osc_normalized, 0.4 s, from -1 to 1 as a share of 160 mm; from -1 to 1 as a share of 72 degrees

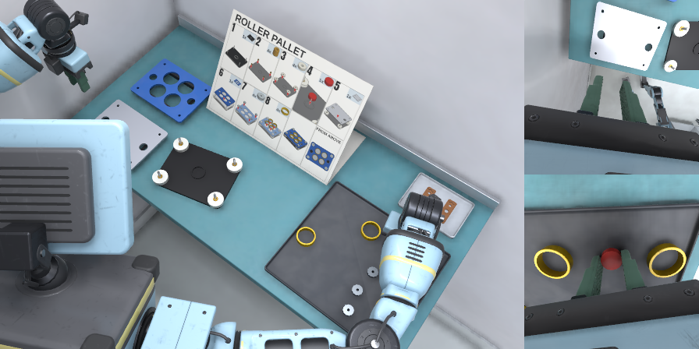R 439 -659 21, 1 1 -100, -29 -96 -1, 28. L 622 159 252, 1 0 -100, -45 -90 -1, 27. Base. Camera -94 -442 1231, 48 11 -87, 19 -98 -2

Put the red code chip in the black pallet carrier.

[-0.001, 0.000, 0.067, 0.000, 0.000, 0.000, 0.98, 0.000, 0.000, 0.000, 0.000, 0.000, 0.000, 0.52, 0.000, 0.000, 0.000]
